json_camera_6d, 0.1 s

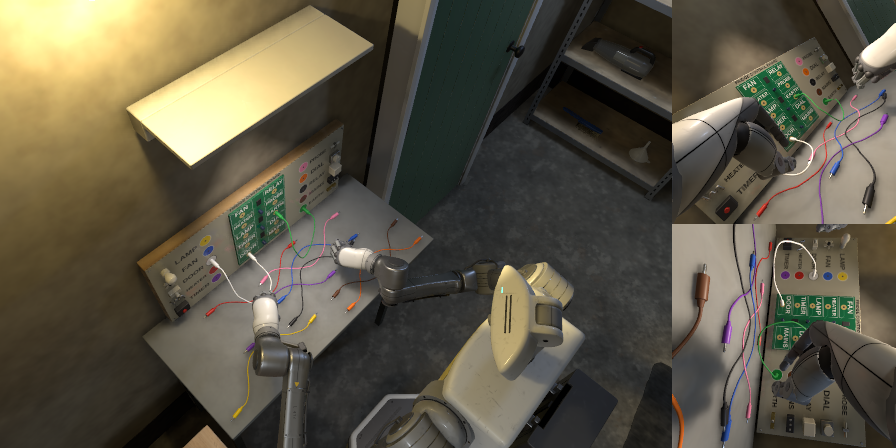R 17 74 1627, -23 -38 89, -96 -4 -26, 10, tips 15 32 134, 16 69 135, 7 47 80, -11 43 71. L -191 230 1449, -14 2 99, 14 99 0, 9, tips 16 -32 135, 17 -68 135, 7 -47 80, -11 -44 71. Base. Camera 1492, 6 -55 -83
{"right": {"position": [0.017, 0.074, 1.627], "rotation": [-0.136, 0.923, 0.361, -0.964, -0.039, -0.263], "gripper": 0.010, "thumb": [0.015, 0.032, 0.134], "index": [0.016, 0.069, 0.135], "middle": [0.007, 0.047, 0.080], "ring": [-0.011, 0.043, 0.071]}, "left": {"position": [-0.191, 0.230, 1.449], "rotation": [0.980, -0.137, 0.144, 0.139, 0.990, -0.002], "gripper": 0.009, "thumb": [0.016, -0.032, 0.135], "index": [0.017, -0.068, 0.135], "middle": [0.007, -0.047, 0.080], "ring": [-0.011, -0.044, 0.071]}, "base": [0.000, 0.000, 0.000]}

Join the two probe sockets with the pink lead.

{"right": {"position": [0.045, 0.048, 1.647], "rotation": [-0.155, 0.905, 0.397, -0.986, -0.116, -0.120], "gripper": 0.010, "thumb": [0.016, 0.032, 0.135], "index": [0.016, 0.069, 0.135], "middle": [0.007, 0.047, 0.080], "ring": [-0.011, 0.043, 0.071]}, "left": {"position": [-0.181, 0.236, 1.456], "rotation": [0.964, -0.260, 0.055, 0.263, 0.963, -0.051], "gripper": 0.009, "thumb": [0.015, -0.032, 0.135], "index": [0.017, -0.068, 0.135], "middle": [0.007, -0.047, 0.080], "ring": [-0.011, -0.044, 0.072]}, "base": [0.000, 0.000, 0.000]}
